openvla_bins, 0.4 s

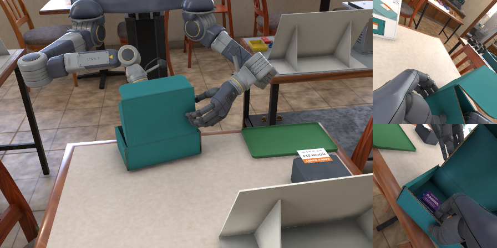R -101 4 1246, 4 87 50, 54 40 -74, 0, tips 16 40 124, 20 53 125, 5 50 125, -12 47 122, -27 49 109. L 15 -44 1119, -88 28 38, 8 -69 72, 47, tips 14 -15 124, 21 -77 125, 4 -78 125, -12 -79 122, -27 -75 109. Base. Camera 1428, -4 -87 -50

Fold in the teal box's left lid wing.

128 128 128 128 128 128 0 128 128 128 128 128 128 128 128 128 128 128 128 128 128 128 125 128 124 117 114 114 72 127 127 128 128 129 128 128 130 129 128 128 128 128 129 128 128 128 128
